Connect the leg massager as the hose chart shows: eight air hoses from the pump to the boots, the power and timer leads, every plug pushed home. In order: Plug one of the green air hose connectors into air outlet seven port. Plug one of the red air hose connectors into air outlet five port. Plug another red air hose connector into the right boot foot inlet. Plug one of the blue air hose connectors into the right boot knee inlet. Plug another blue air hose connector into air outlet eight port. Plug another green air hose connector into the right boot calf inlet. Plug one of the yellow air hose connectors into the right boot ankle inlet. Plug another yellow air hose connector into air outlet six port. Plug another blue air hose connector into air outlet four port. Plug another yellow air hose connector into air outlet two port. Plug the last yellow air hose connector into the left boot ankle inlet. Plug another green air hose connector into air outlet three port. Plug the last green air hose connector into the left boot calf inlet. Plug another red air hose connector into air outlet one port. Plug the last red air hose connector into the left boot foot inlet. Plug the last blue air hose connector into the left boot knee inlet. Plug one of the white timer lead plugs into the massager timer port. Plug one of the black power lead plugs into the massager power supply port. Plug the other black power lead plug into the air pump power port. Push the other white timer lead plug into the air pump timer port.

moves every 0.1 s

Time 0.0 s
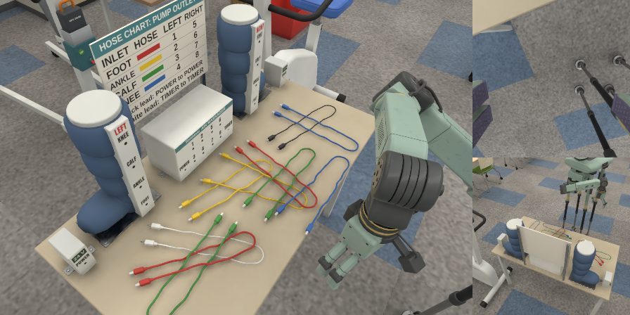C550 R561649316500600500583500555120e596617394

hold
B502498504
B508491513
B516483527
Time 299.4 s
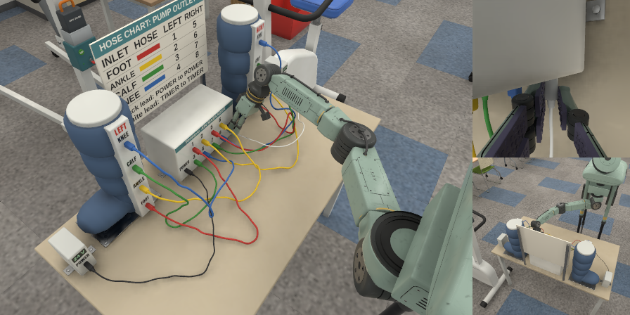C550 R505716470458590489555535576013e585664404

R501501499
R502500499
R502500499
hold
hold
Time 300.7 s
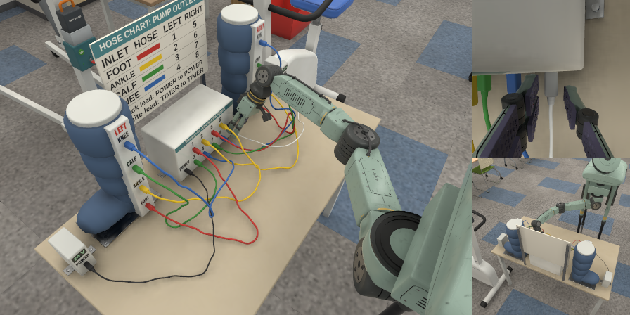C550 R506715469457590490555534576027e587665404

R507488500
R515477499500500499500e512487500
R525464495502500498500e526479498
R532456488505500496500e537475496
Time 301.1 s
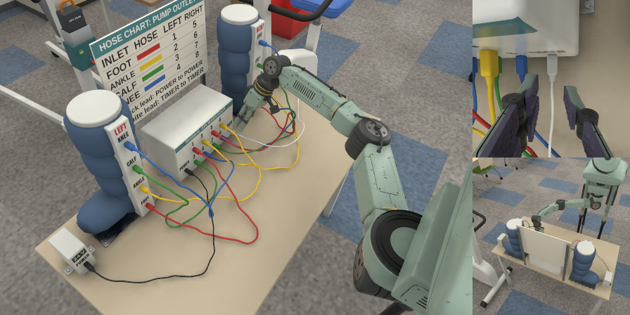C550 R514704468459591493556531577027e593660403

R535457479508500493500e545473491
R534463469511499490500e549471485
R530473466513499488500
R523482468512499489500
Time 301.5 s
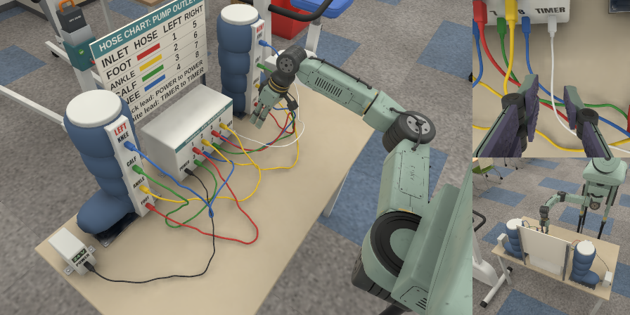C550 R527689456473596509558509581027e613648397

R515490475508500492500
R508496485504500495500
R504499494502500497500
R501500498
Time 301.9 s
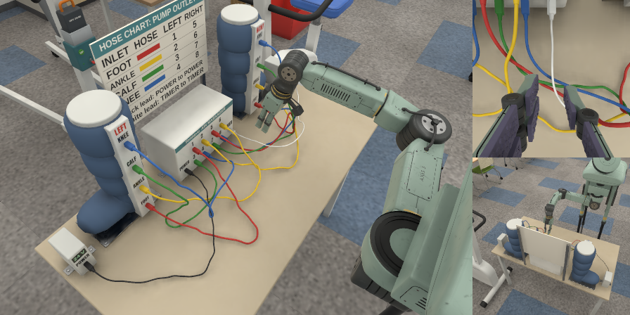C550 R531688450479597516559499581027e619644394

hold
hold
hold
hold
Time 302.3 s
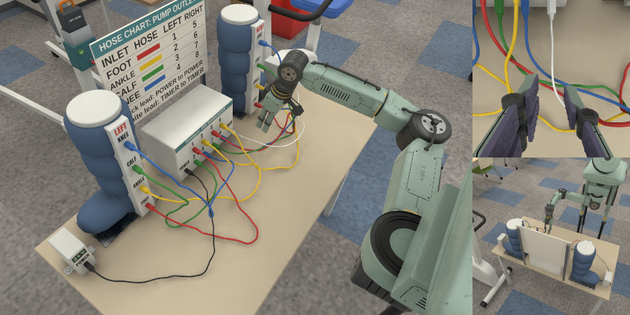C550 R531688450479597515559500581027e619644394

hold
hold
hold
hold
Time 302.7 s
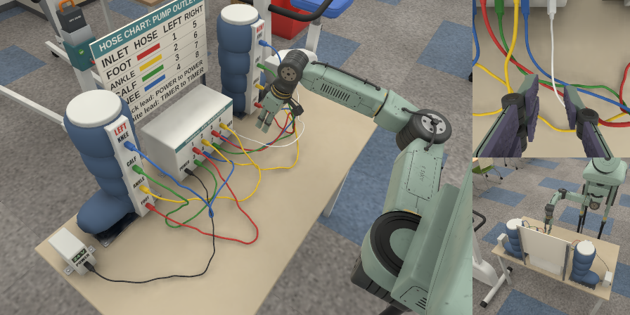C550 R531688450479597515559500581027e619644394

done
